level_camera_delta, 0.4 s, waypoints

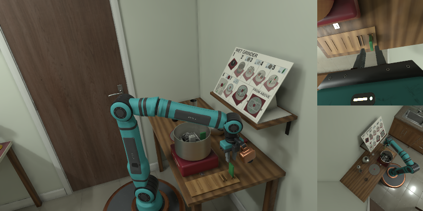R 290 791 856, 0 100 1, 95 0 30, 28. Camera 926, -5 45 89, 99 12 0

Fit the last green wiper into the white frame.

R504564498499505499500
